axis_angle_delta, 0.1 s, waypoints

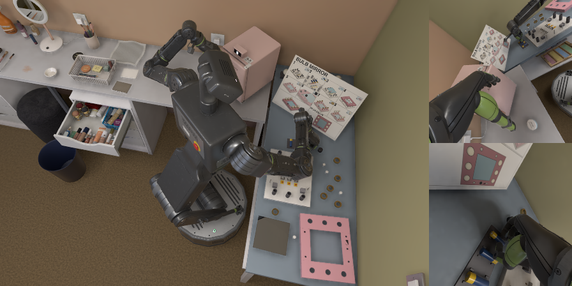R 513 -190 7, -28 -9 -95, 73 -67 -15, 5, tips 18 32 106, 18 62 108, 6 43 74, -10 40 66, -21 39 60. L 260 342 309, -1 0 -100, -78 63 0, 96, tips 15 12 123, 21 -106 124, 4 -106 125, -13 -107 122, -28 -104 102. Base. Camera -333 -567 1441, 27 41 -87, 83 -56 0

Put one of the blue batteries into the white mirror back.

right position: 0.0 0.1 -0.4; rotation: -0.50 0.32 0.80 0.7; gripper: 0.5; thumb: 0.0 0.0 -0.1; index: 0.0 0.0 0.0; middle: 0.0 0.0 0.0; ring: 0.0 0.0 0.0; little: 0.0 0.0 0.0
left position: 0.0 0.0 0.0; rotation: -0.58 -0.49 0.64 0.4
base: 0.0 0.0 0.0
